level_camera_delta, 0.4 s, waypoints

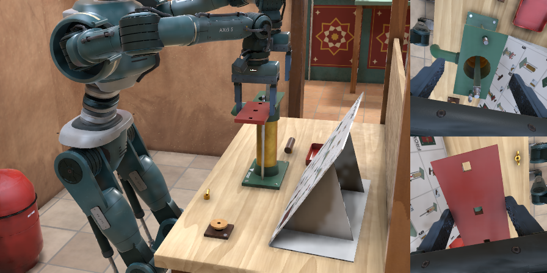R 115 418 1239, 0 100 0, -95 0 30, 74. L 168 379 1417, 0 100 0, 96 0 -29, 94. Base. Camera 681, -1 37 93, 100 3 0

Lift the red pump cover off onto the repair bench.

R495658484500500500489 L499507490499501500500 B500500500
